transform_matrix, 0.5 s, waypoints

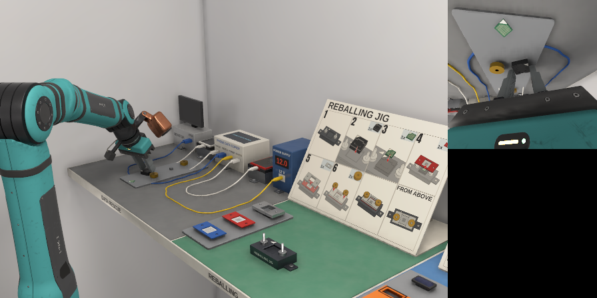R 625 172 29, 48 -3 -88, 6 100 0, 31. Camera -670 -911 632, 81 50 -31, 51 -86 -4
matrix: -0.874 0.062 0.482 0.625 0.055 0.998 -0.027 0.172 -0.483 0.003 -0.876 0.029; gripper: 0.031

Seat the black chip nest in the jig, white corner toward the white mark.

matrix: -0.874 0.071 0.481 0.625 0.063 0.997 -0.033 0.171 -0.482 0.002 -0.876 0.042; gripper: 0.025
